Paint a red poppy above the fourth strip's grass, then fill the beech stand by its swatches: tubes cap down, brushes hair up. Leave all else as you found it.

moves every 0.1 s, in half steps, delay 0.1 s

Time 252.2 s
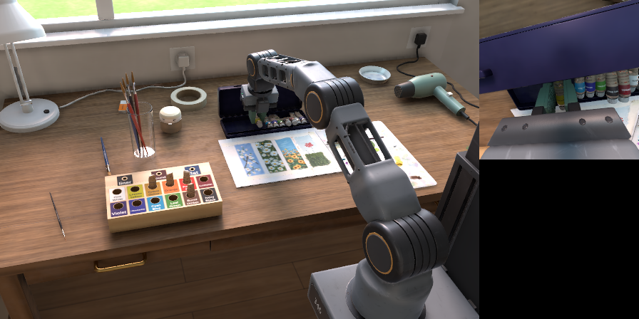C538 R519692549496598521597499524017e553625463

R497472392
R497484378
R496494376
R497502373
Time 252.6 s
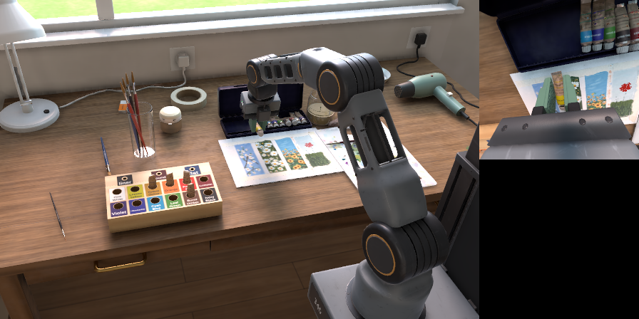C538 R518688526495598521597499524017e556605446

R498504375497498499500
R498508375
R496510376
R496518376
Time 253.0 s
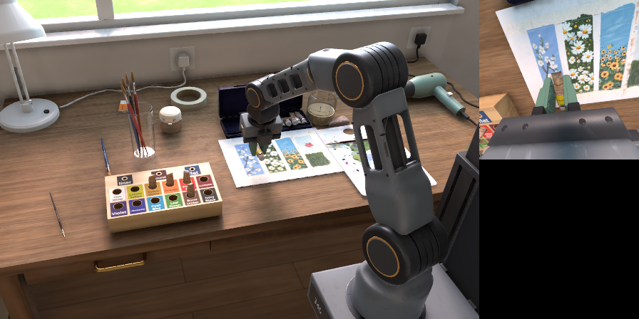C538 R518689499495598521597499525017e560594430

R497524381
R498530397
R498534416
R500532448
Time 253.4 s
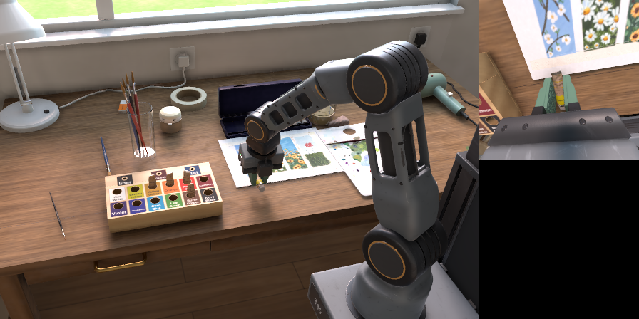C538 R517695478495598521597499524017e562590420

R503526475500500500510
R502516492
hold
hold
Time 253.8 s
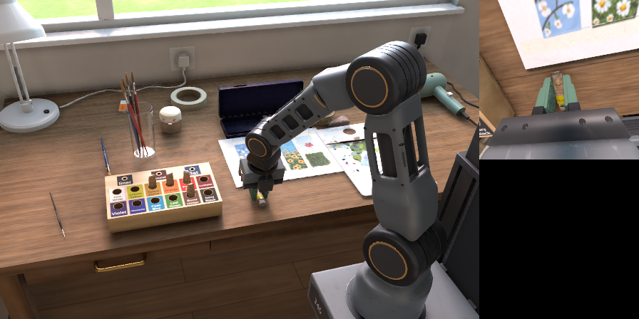C538 R517699474495598521597499524020e561591420

hold
hold
R500500500497500499500
R501500497483500496500
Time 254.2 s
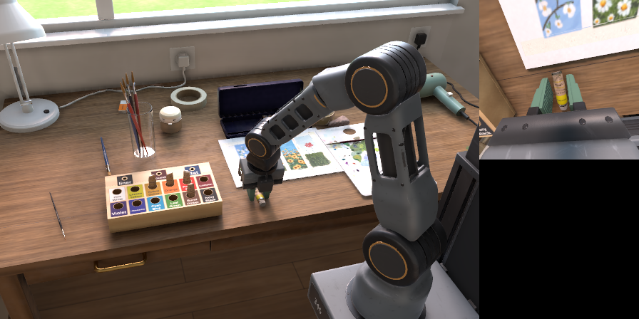C538 R517699474496598520597499524027e561591420

R501500494467500490500
R501498494451500487500
R501494494438500485500
R501492497433500484500
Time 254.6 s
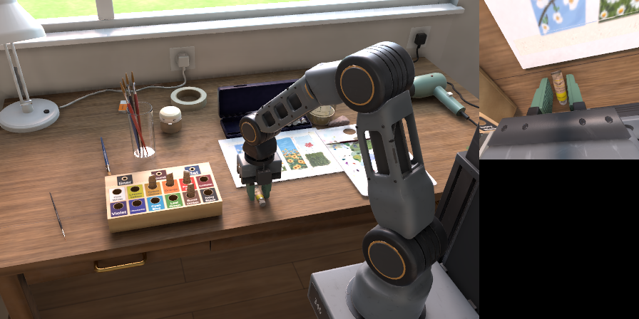C538 R518698473504599488597499525027e557595429

R500492500431500482500
R498492501431500482500
R499492503433500481500
R499494506436500482500
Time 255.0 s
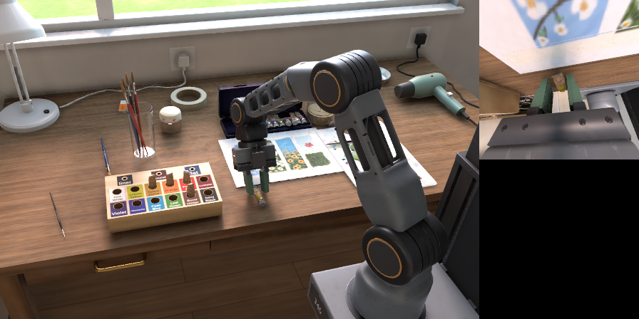C538 R517697473515580442597500525027e549608445

R499494506440500484500
R499496503455500489500
R501498502470500491500
R500500500485500495500
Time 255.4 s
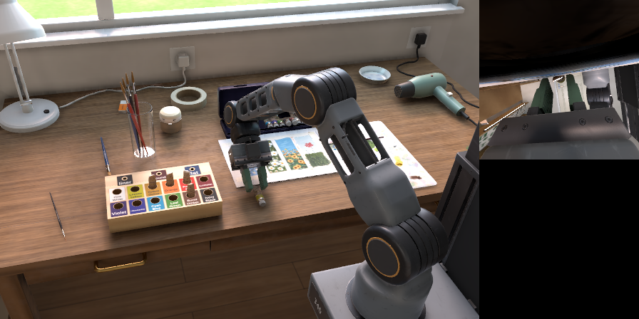C538 R517695474521555419597500526027e545621455

hold
hold
R502500499502500499473
hold
R500500500500500500500
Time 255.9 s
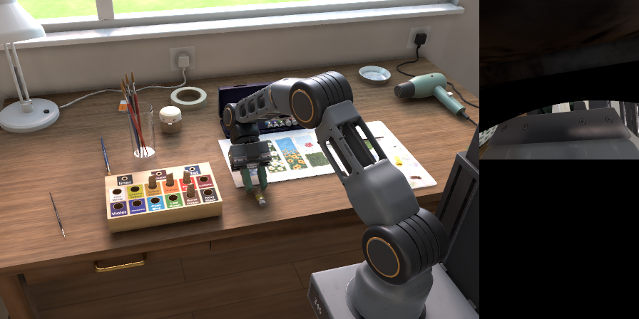C538 R517696474522553418597500525027e544622456

hold
hold
hold
R500498500
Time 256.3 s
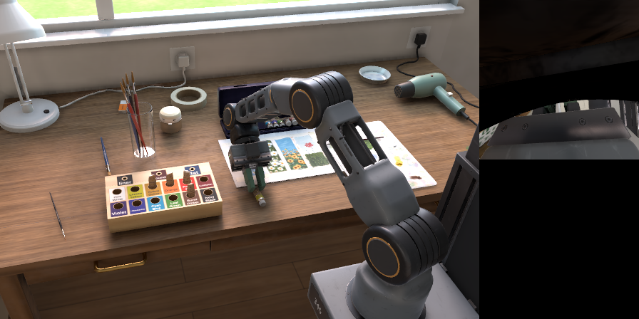C538 R517696474522553418597500525015e544622456

R500490500507500500500
R501478497517500504500
R497458495529500508500
R492440495541500512500
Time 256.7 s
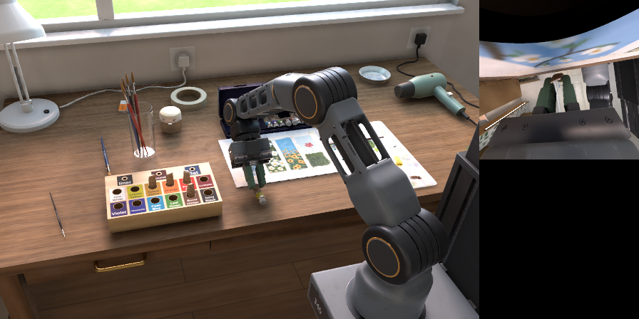C538 R517691474520563425597499525015e546615451

R479420497549500513500
R463408495552500514500
R442414492551500512500
R426428488548500512500
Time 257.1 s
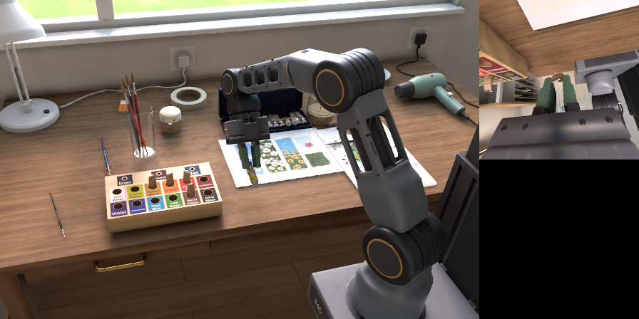C538 R510673472513587453597500525015e552599434

R408450483543500511500
R393462479540500510500
R385470477538500511500
R385472477538500511500
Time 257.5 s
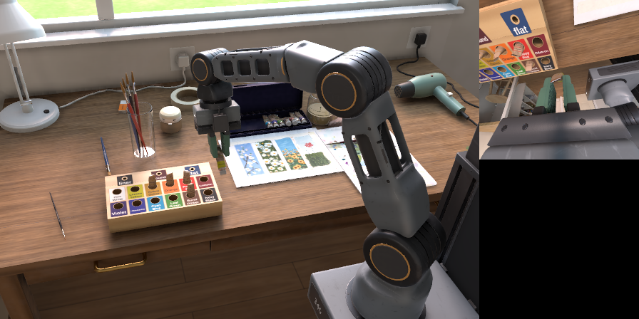C538 R488664468506598481597499525015e549596425

R386472474538500511500
R384472475538500511500
R387474476540498510500
R392486480541498512500
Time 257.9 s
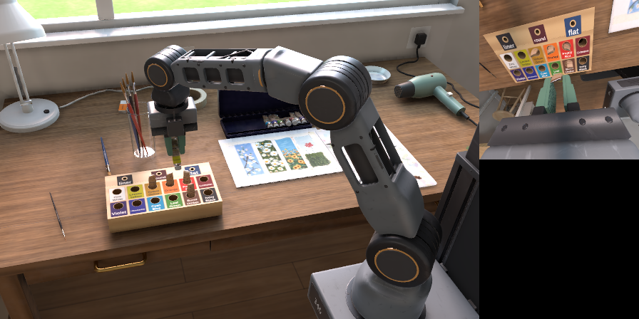C538 R464658463499600509597499525015e540600420

R406518484549500513500
R425550491555500515500
R446572494549500513500
R466578498540498510500
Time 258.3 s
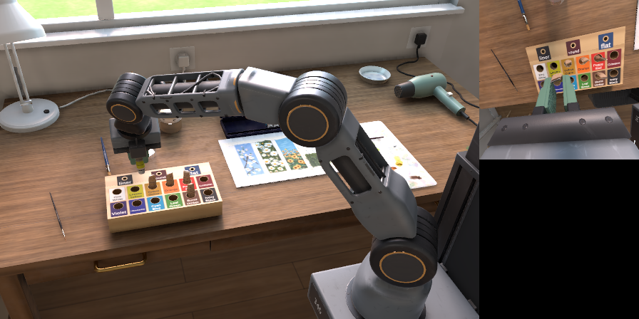C538 R448666460490590543597500524015e532604415

R484564501523498506500
R496542500
R501520502
hold
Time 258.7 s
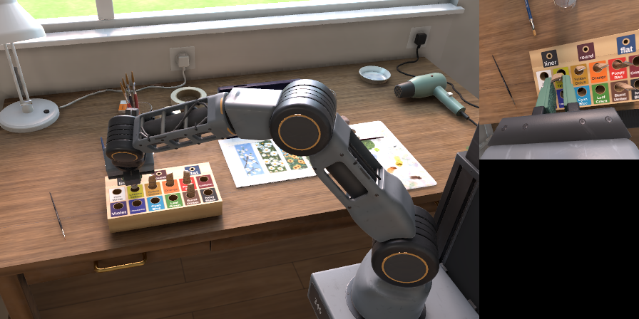C538 R445675460487585551597500525015e530606413

hold
hold
hold
R500506504
R501512509
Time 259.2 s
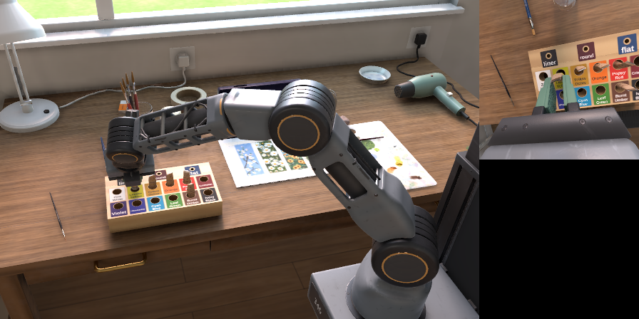C538 R445675460487585551597500525015e529606414

R499512513
R499510513
R498508508
R499510503
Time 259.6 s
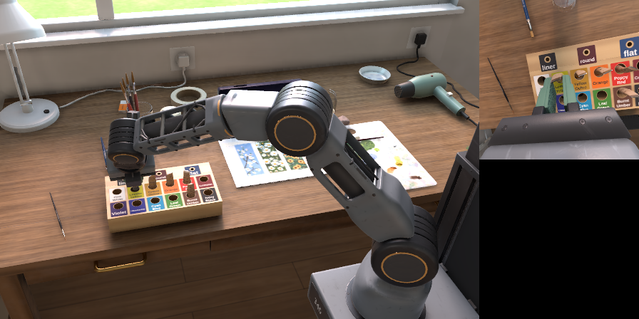C538 R445678463487585551597500525015e528607415

R501516497
R501522497
R501522497
R499522498
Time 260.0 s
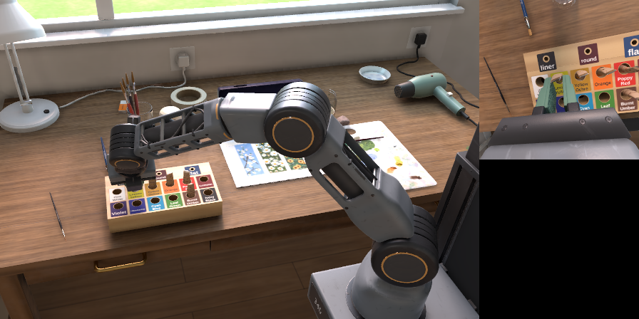C538 R445680462486584552597500525015e528607415

R500530500
R501522502
R502514499
hold
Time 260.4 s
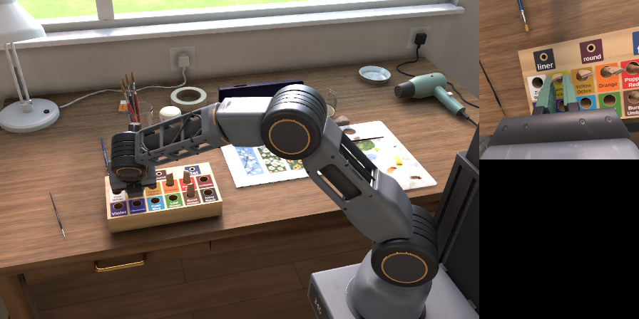C538 R445686462487585551597500525015e526609415

hold
hold
R500498500500500500510
hold
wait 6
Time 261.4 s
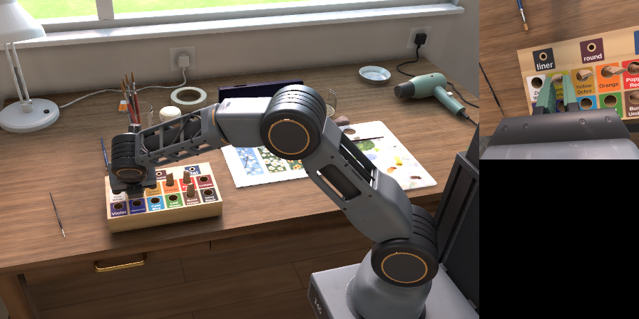C538 R445685462487585551597500525023e526609415

hold
hold
R500490500
R500472500
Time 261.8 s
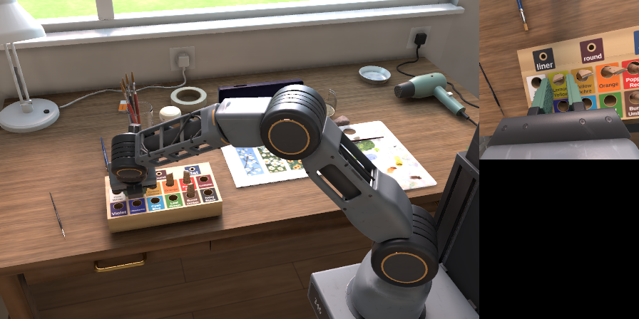C538 R445685462487585551597500525025e527609415

R506448506499502498500
R515424516497502495500
R528410532493502493497
R543412548491502489500
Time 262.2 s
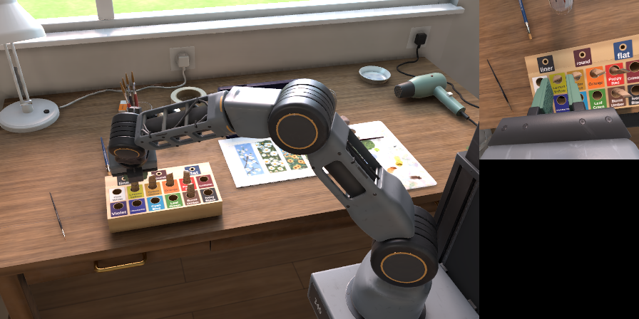C538 R448670465490586549597498524025e531605416

R557432563490502488500
R568460575492502488500
R577484586495502492500
R582500590493502493500
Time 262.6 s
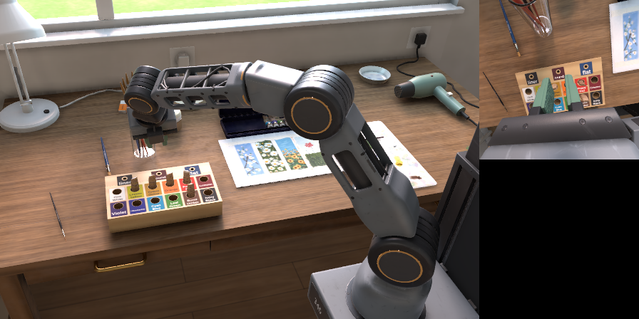C538 R462661481497590544597492523022e538601421

R583508592494502494500
R582512594496502493500
R584510593496502493500
R581510593496502493500
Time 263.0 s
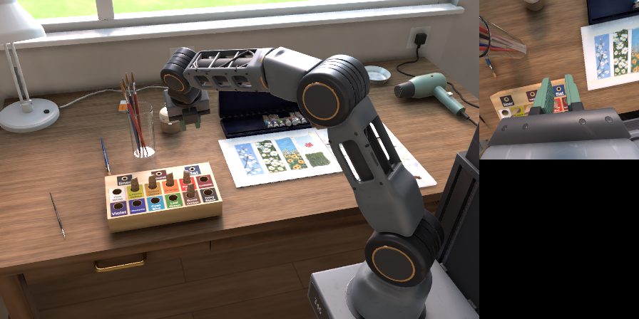C538 R480663501502592540597488523022e544600429

R581510593496502493500
R582510594496502493500
R584510593497502495500
R583510592495502496500
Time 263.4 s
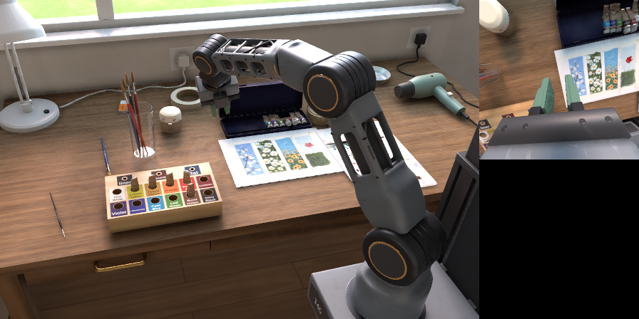C538 R497665520506593537596485522022e548603438

R582510594494502494500
R581512593496502493500
R578522588496504493500
R573538579495504492500
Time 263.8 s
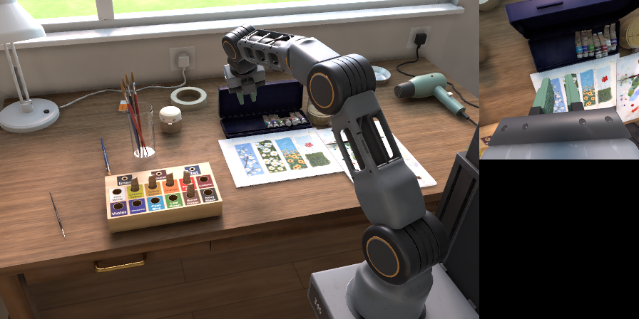C538 R515668539510594533596482521022e551611450

R563558569493504490500
R554576558492504488500
R540574543492504491500
R526558529493502493500
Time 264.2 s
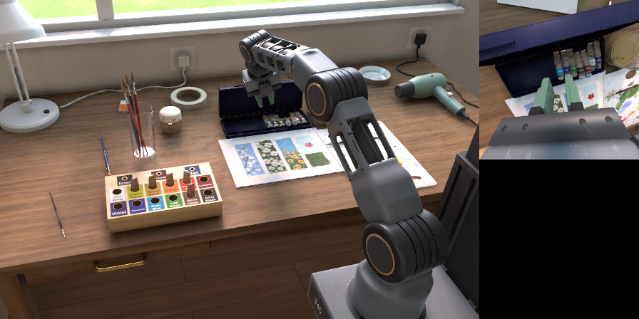C538 R526682552518595527595476519022e552625462

R514530515
R506512506501500497500
hold
hold
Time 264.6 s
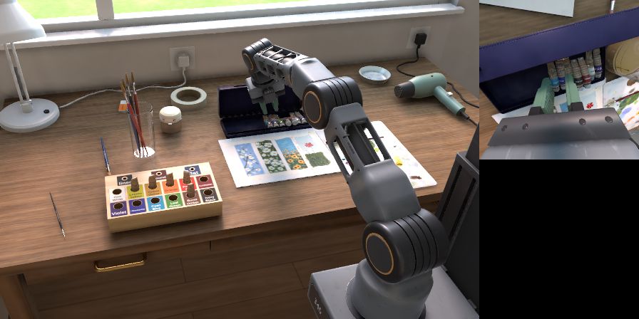C538 R528686554520595526595474519022e552628464

hold
R496510500501498494500
R492524503503496486500
R489536502505494478500
R491540504506494477500
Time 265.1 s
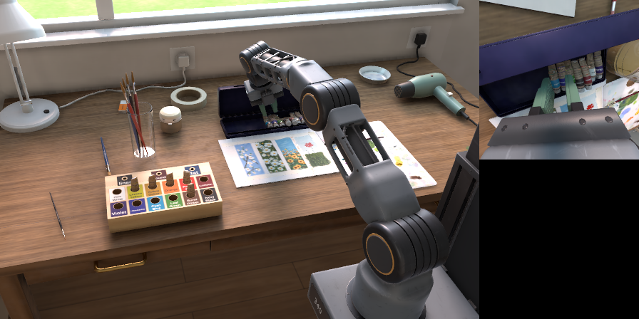C538 R527689554526593527592468521022e549632465

R492536503504496483500
R496528500
R500516500
R502508499500500500492
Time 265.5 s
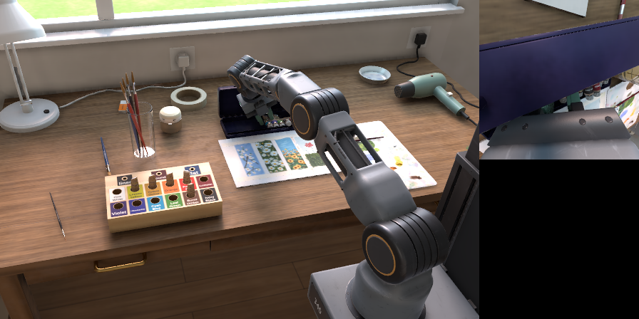C538 R526696555534589530588459522022e547636466

hold
hold
hold
hold
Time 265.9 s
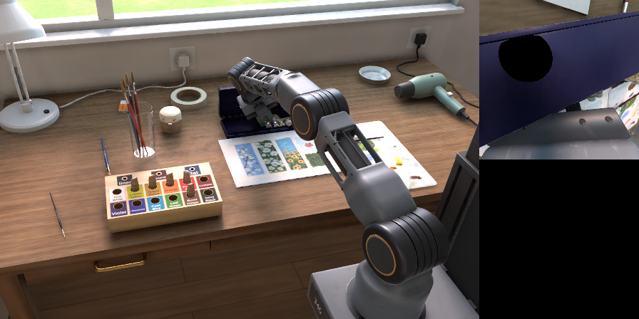C538 R526696555534589530588459522017e547636465

R497500499
R493496500
R486496497
R485498495503500501510
R488500496
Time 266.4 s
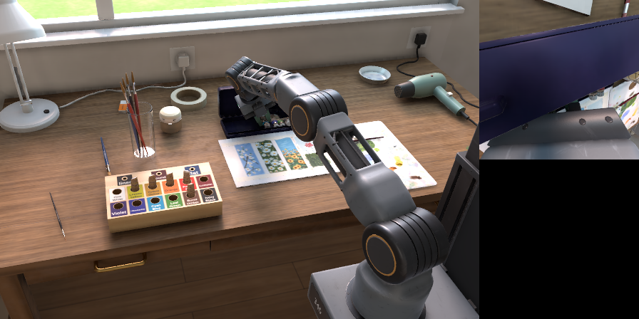C538 R524696554534589530588459522017e546637465

R494500499500500500500
R500500500
hold
hold
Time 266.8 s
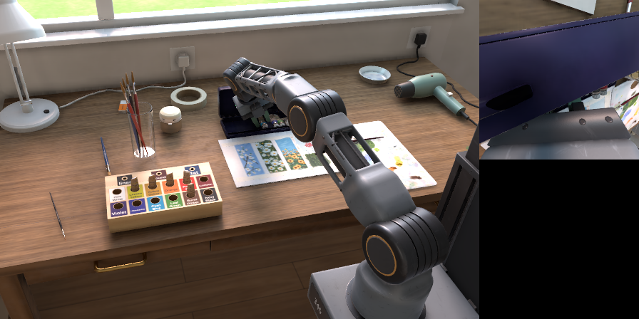C538 R523696554534589530588459522027e545637465

R500500500499500503500
R499502503494500520500
R499504506490500540500
R502504506489500545500
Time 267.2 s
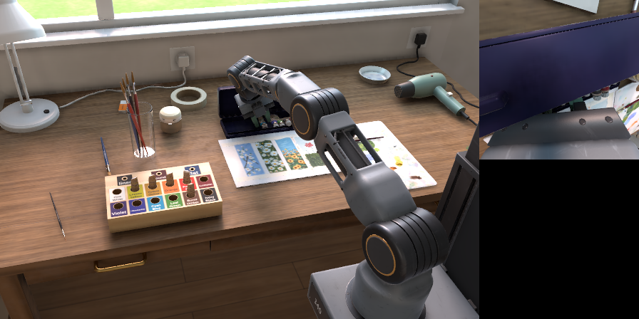C538 R523697554521594527593472523027e549635466

R501506502489500545500
R500508500491500534500
R502508499495500522484
R500504500498500511500
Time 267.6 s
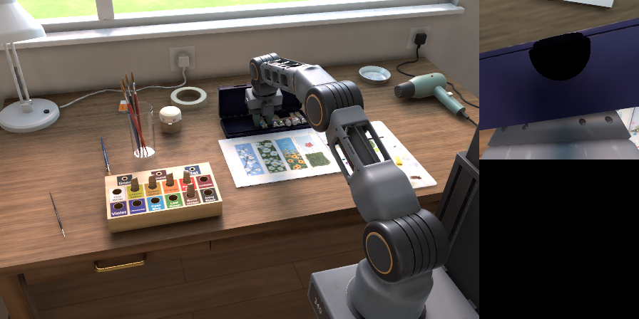C538 R523698555497598521597497524027e554631467

hold
hold
hold
hold
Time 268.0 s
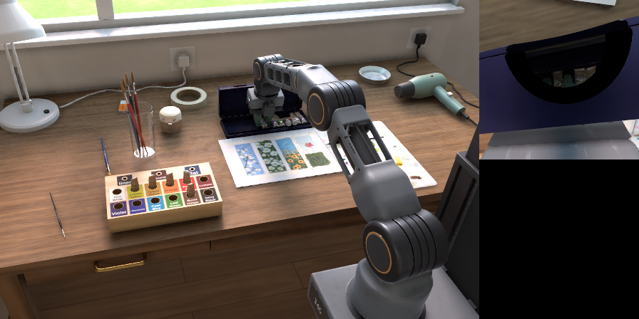C538 R524698555495598521597499524017e555631467

hold
hold
R500500500500500500493
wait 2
R500488500
R500476496
R498462478
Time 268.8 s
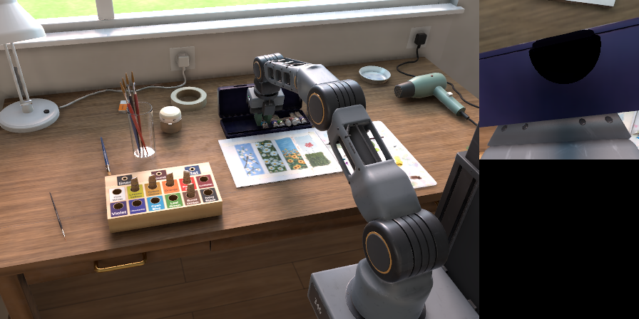C538 R524696555495598521597499524017e555630466

R497458454
R494462421
R493474393
R490486378
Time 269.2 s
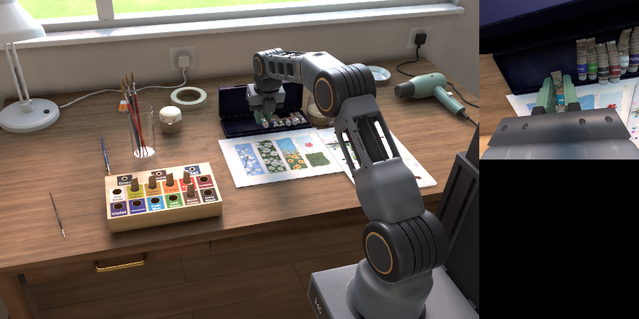C538 R522689540495598521597500524017e556613455

R491494375
R490500373
R490504373
R490508373
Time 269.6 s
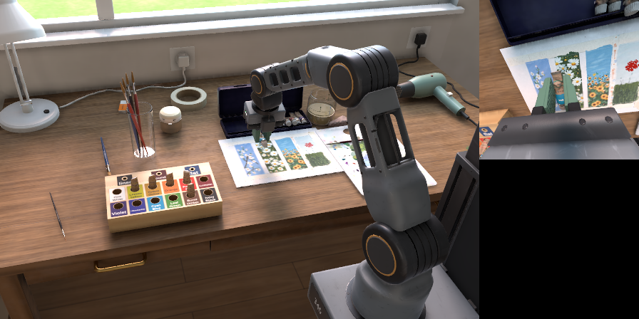C538 R520688513495598521597499524017e559599438

R491510375
R491516375
R491524382
R492532396
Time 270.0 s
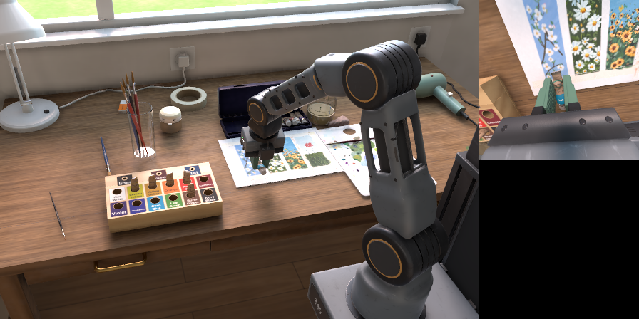C538 R518692487495598521597500524017e562591424

R494534413
R497532444
R500526474499498498510
R502516492
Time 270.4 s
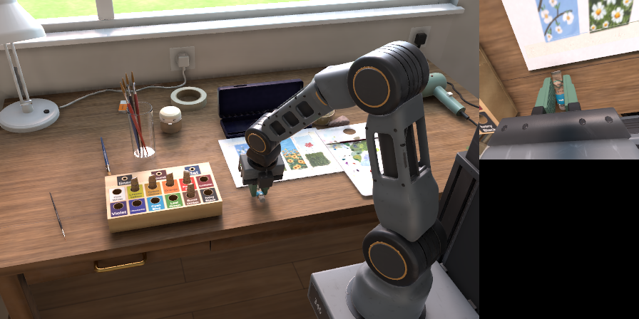C538 R517698475495598521597499525017e561590420

hold
hold
R498500501
hold
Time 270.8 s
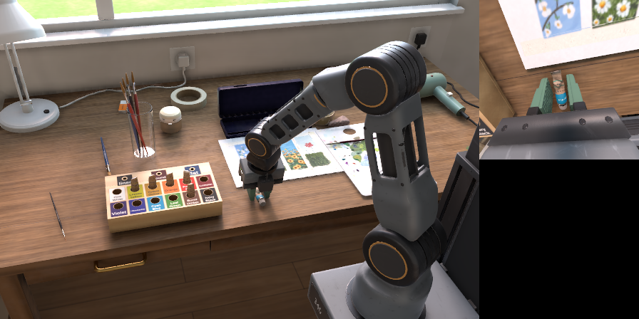C538 R517699474496598520597499525027e561591420

R500500500497500499500
R501500497483500496500
R501500494467502493500
R500498493451502487500
R500494493440500484500
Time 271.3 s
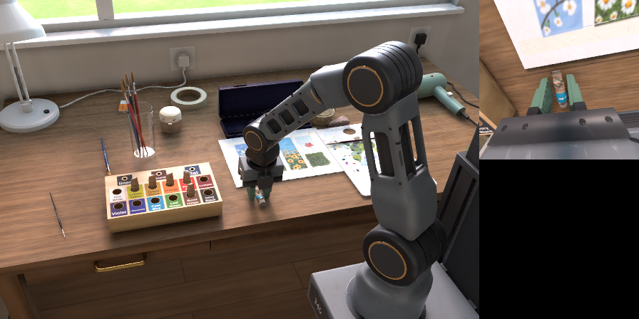C538 R518699474500600505597499524027e558593425

R501492497433500484500
R500492500431500482500
R499492503431500482500
R499492503431500482500
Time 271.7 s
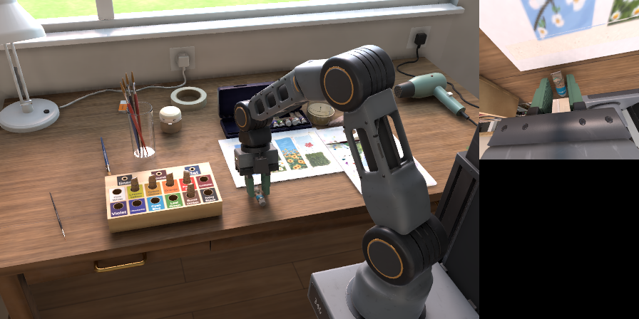C538 R518697473512590458597499525027e551604441

R500494504434500483500
R499496506440500484500
R498496504455500486500
R499498503470500491500
